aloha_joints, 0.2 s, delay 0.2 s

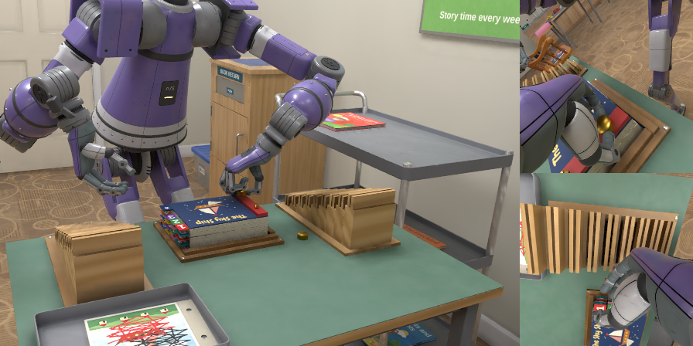R joints 5 36 32 130 67 -99 145, 365 -309 181, 64 65 -42, -30 -30 -91, 28, tips 15 26 125, 21 68 126, 4 69 125, -12 69 121. L joints 86 33 -92 99 -80 60 112, 356 7 73, 0 0 -100, 57 82 0, 12, tips 18 -27 107, 18 -65 109, 6 -43 74, -10 -40 66. Torso joints 457. Base. Camera 1292 -787 538, -70 64 -31, 66 75 4
[1.509, 0.569, -1.601, 1.730, -1.401, 1.051, 1.951, 0.12, 0.018, -0.027, 0.107, 0.018, -0.065, 0.109, 0.006, -0.043, 0.074, -0.010, -0.040, 0.066, 0.085, 0.625, 0.555, 2.277, 1.167, -1.732, 2.531, 0.29, 0.015, 0.026, 0.125, 0.021, 0.068, 0.126, 0.004, 0.069, 0.125, -0.012, 0.069, 0.121, 0.457, 0.000, 0.000, 0.000]

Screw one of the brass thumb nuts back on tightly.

[1.544, 0.423, -1.616, 1.566, -1.304, 1.316, 1.553, 0.00, 0.018, -0.034, 0.103, 0.020, -0.057, 0.104, 0.006, -0.043, 0.071, -0.010, -0.040, 0.063, 0.085, 0.625, 0.556, 2.276, 1.167, -1.731, 2.530, 0.29, 0.015, 0.026, 0.125, 0.021, 0.069, 0.126, 0.004, 0.068, 0.125, -0.012, 0.068, 0.121, 0.457, 0.000, 0.000, 0.000]
